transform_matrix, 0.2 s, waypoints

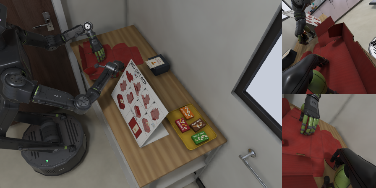R 599 -42 45, 10 12 -99, 57 80 16, 28, tips 16 17 106, 16 76 108, 6 44 74, -10 40 66, -21 39 60. L 524 197 15, 1 -2 -100, -13 99 -2, 96, tips 15 7 124, 21 -102 125, 4 -105 125, -13 -103 122, -28 -101 104. Base. Camera 285 -1075 1188, 27 55 -79, 91 -41 3
right matrix: -0.814 0.572 0.102 0.599 0.581 0.804 0.125 -0.042 -0.011 0.161 -0.987 0.045; gripper: 0.028; thumb: 0.016 0.017 0.106; index: 0.016 0.076 0.108; middle: 0.006 0.044 0.074; ring: -0.010 0.040 0.066; little: -0.021 0.039 0.060
left matrix: -0.991 -0.134 0.010 0.524 -0.134 0.991 -0.017 0.197 -0.007 -0.019 -1.000 0.015; gripper: 0.096; thumb: 0.015 0.007 0.124; index: 0.021 -0.102 0.125; middle: 0.004 -0.105 0.125; ring: -0.013 -0.103 0.122; little: -0.028 -0.101 0.104
base: 0.000 0.000 0.000

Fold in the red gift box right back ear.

right matrix: -0.813 0.573 0.102 0.599 0.582 0.804 0.124 -0.040 -0.010 0.160 -0.987 0.036; gripper: 0.027; thumb: 0.016 0.017 0.107; middle: 0.006 0.043 0.074
left matrix: -0.991 -0.136 -0.007 0.521 -0.136 0.991 -0.001 0.198 0.007 0.000 -1.000 0.003; gripper: 0.081; thumb: 0.017 0.005 0.124; middle: 0.004 -0.090 0.127
